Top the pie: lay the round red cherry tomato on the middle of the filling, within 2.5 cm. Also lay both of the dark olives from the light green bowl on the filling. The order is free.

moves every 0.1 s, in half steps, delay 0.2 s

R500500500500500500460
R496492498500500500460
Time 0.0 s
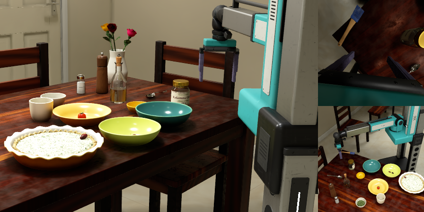C515 R562616773500600500401500490128e569546749

R490480493500500500460
R477464483500502500500
R465450475
R446444465500502500460
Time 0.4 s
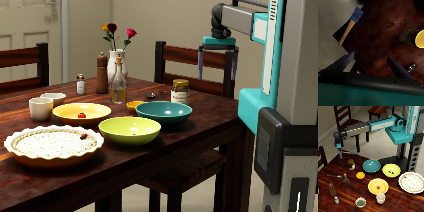C515 R561613772500600500401500490117e568545748

R429448453500504500460
R415462444500504500460
R411478440498504499460
R407492438497504501460
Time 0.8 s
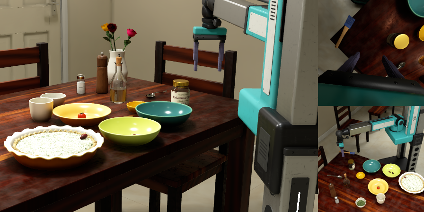C515 R548602763501600501400501492088e559535741

R407498438499504502480
R405500438499504502500
R405500438499504502500
R405500438500504500500
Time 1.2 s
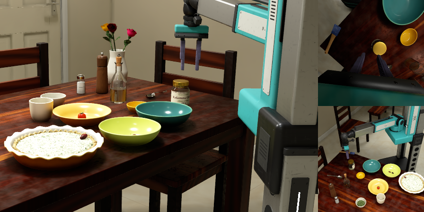C515 R529600750501600500400501495044e542533730

R408498437500504500500
R408498437499504502500
R407500438499504502500
R405500438499504502500
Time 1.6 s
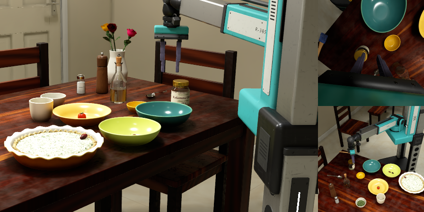C515 R509600737501600501400501498044e525533718

R405500438499504502500
R407500438499504502500
R407502438500504500500
R405504438500504500500
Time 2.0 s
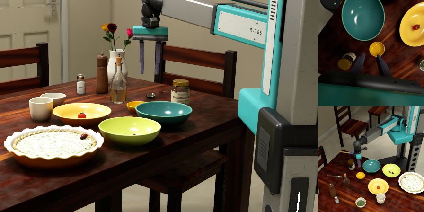C515 R489600724500600500400500502044e508533707

R407510438499504502500
R409518439499504502500
R411528440497504501500
R411536440497504501500
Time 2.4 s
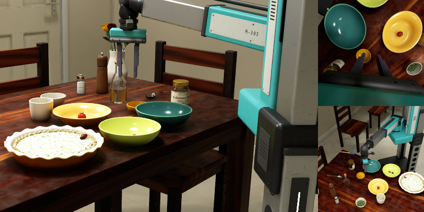C515 R469602711500600501400500505044e490534696

R414544442499504502500
R416546442500504500500
R419550446500504500500
R426546451
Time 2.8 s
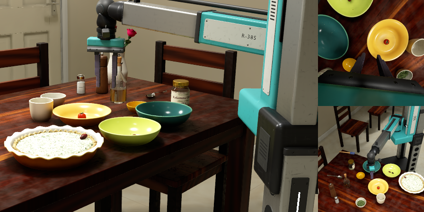C515 R451610698500600500400500508044e473540686

R437538459499502502500
R453528468
R468518479
R483510488
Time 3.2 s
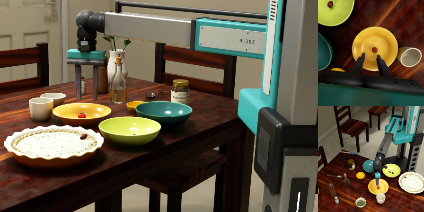C515 R436619688501600500400501510044e458549677

hold
hold
R499504502
R497522501
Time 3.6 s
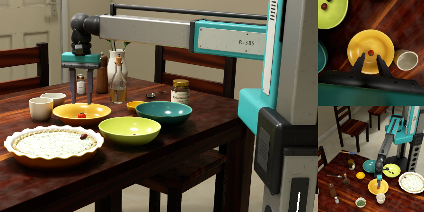C515 R433621686500600500400500510044e454551674

R496542500500502500497
R498554499
R498556499
R500546500
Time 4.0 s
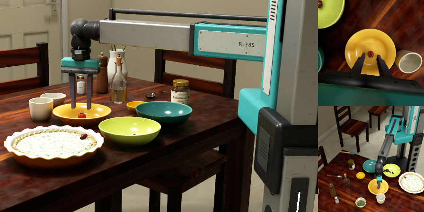C515 R432627686500600500401500511044e454555675

R500530500
R500516500500500500497
hold
R500500500500500500497
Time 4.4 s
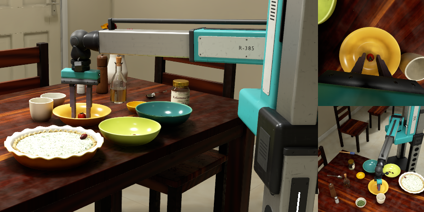C515 R432635686500600500401500511038e454563675

hold
R500498500500500500497
hold
R500500500500500500497
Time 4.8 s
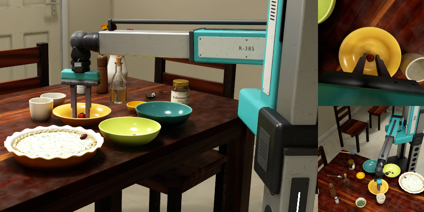C515 R432636686500600500401500511032e454564675

hold
R500500500500500500497
hold
R500500500500500500497
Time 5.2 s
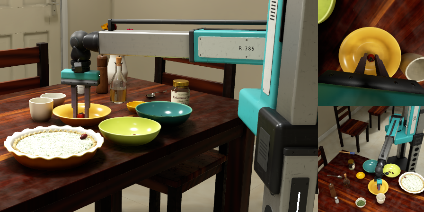C515 R432636686500600500401500511027e454564674

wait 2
R502494501
R502482501
R500464500
R498446495
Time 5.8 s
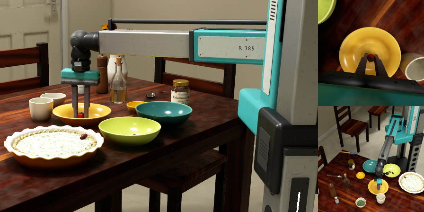C515 R432635686500600500401500511026e454564674

R498434486
R499428473
R497440468
R498458471
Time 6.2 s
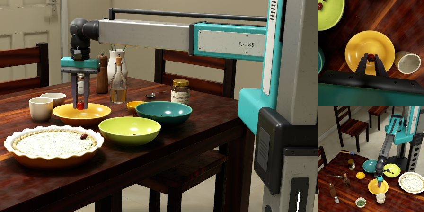C515 R432623684500600500401500511026e454554673

R498478479
hold
hold
hold
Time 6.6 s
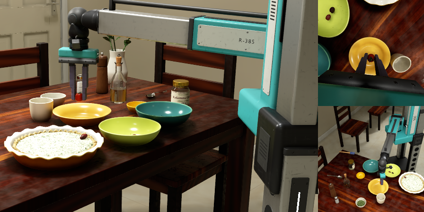C515 R432615679500600500401500511026e454546668

R499500482500502500500
R498498462500504500500
R495498434500508500500
R493498413500512500500
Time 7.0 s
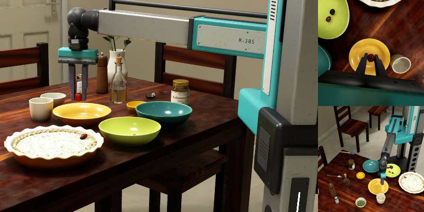C515 R431615676500600500401500512026e454546667

R493500398500512500500
R494500392500514500500
R492498391500514500500
R492498391498514499500
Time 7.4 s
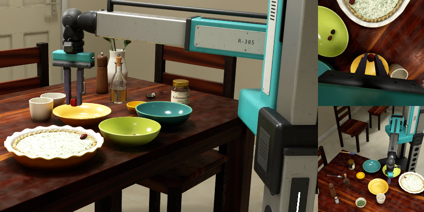C515 R430615657500600500402500520026e453546651

R492498391498512499500
R493500389499512502500
R491498388499514502500
R492498391498514499500
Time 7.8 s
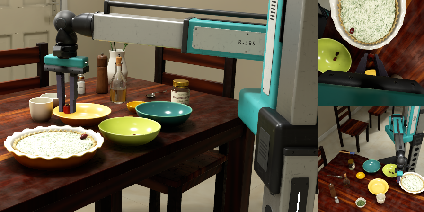C515 R428615634500600500404500529026e452546631

R492502396498514499500
R492506400498512499500
R494514412500512500500
R495524428500510500500
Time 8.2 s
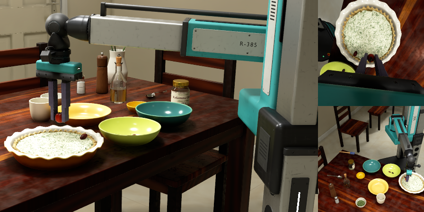C515 R427615612500600500408500539026e451546611

R497534453498506499500
R496538474497504501500
R498534490
R502524496500500500514
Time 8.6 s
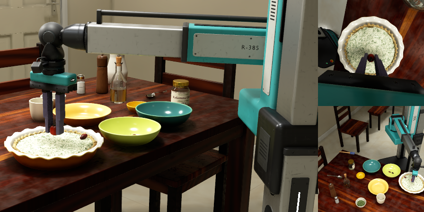C515 R426621598500600500410500544026e450550597

R500510500
hold
R500500500
hold
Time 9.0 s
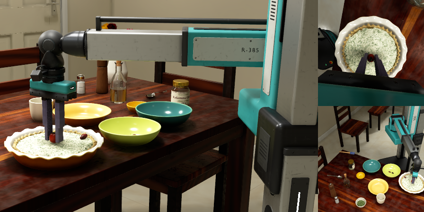C515 R425625597500600500411500545034e450554596

hold
hold
R500484500
R501466503
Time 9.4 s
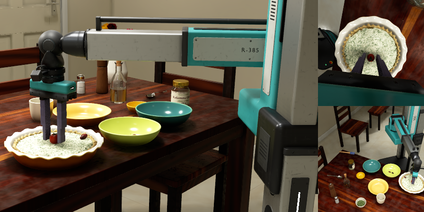C515 R426625597500600500411500545040e450554596

R511446509500502500500
R526438520500506500500
R553450539500510500500
R576472556500512500491
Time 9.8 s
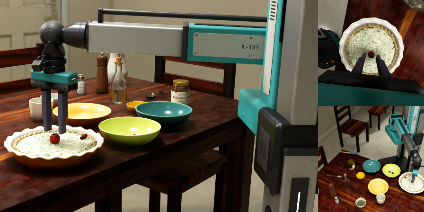C515 R427617599500600500411500546040e451549597

R589494566500512500500
R590508569500514500500
R590518567500514500500
R589524566501514498500
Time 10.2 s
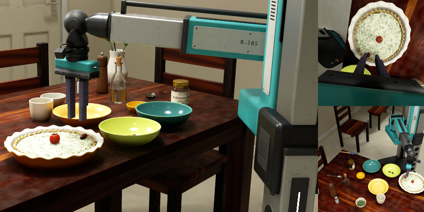C515 R443612610499600500415500553031e465543606

R588526568501514498500
R584526566501514498500
R576522556501514498500
R563518546501514498500
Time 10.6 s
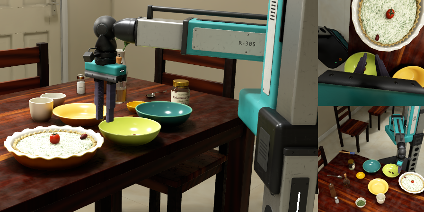C515 R462617625499600500422500562031e484547617

R544512533501510498500
R527508523500506500500
R512504512
hold
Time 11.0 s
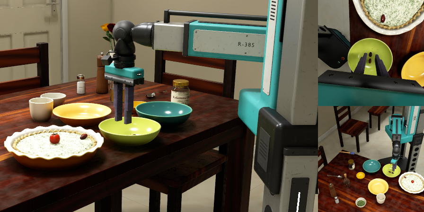C515 R473620633500600500427500568031e497550625

hold
R500520500
R502542501501498498497
R501556503
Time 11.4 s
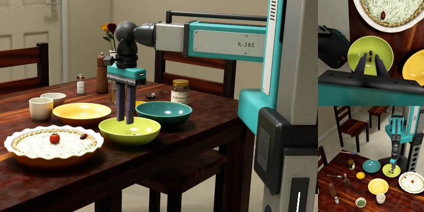C515 R474621634500600500427500569031e498551626

R499556502500498500500
R500546500499498502500
R500530500499496502497
R500514500
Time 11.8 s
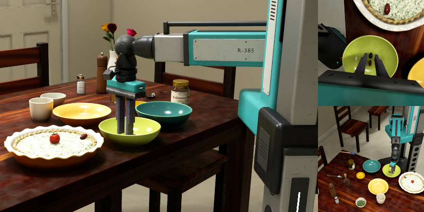C515 R474633635500600500426500568028e498560627

R500504500502500501497
hold
R500498500500500500497
R500500500
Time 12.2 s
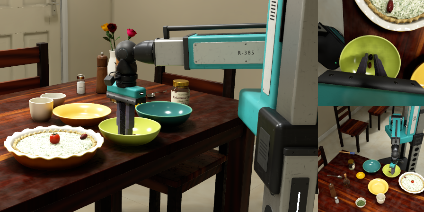C515 R474635634500600500426500567022e498563627

R500500500500500500497
hold
R500500500500500500497
hold
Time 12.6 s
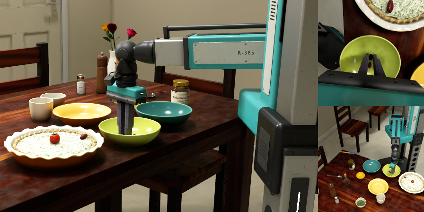C515 R474635634500600500426500567016e498563626

R500498500
R500486500500500500497
R500472500
R498456499
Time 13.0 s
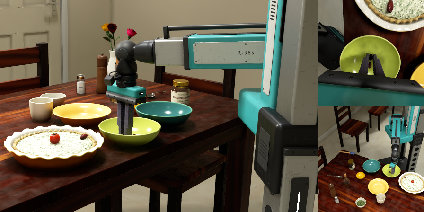C515 R474635634500600500426500567015e498563626

R494442495
R483434488
R473432481
R473448481
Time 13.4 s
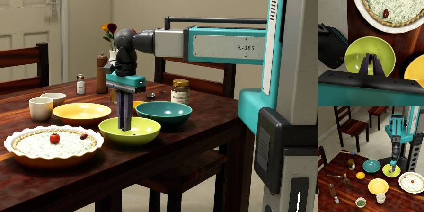C515 R473625634499600500426499567015e498556626

R481470485
R489486491
hold
hold
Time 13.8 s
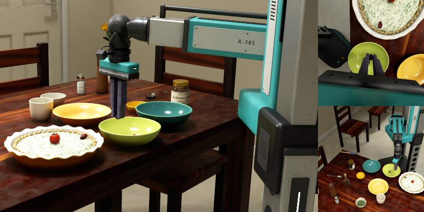C515 R469615630500600500426499567014e493547623

hold
R485500495
R467500485
R445502475
R427500467
